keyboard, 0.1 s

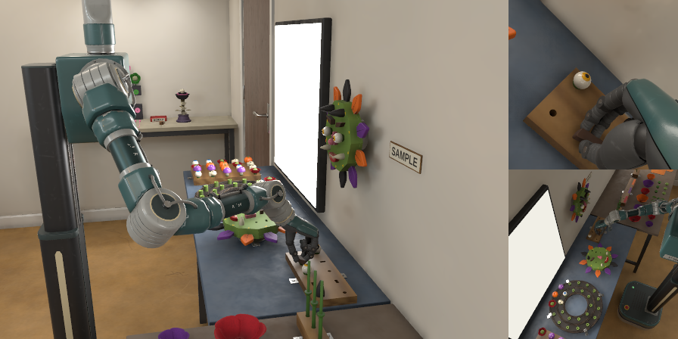R 120 585 1158, 0 100 0, 93 0 36, 7, tips 15 36 124, 23 58 125, 6 58 125, -10 40 62, -21 39 56. Base. Camera 626, 0 28 96, 100 1 0

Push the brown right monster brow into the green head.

> a2 r9 w4 x7 ring 0 0 -1
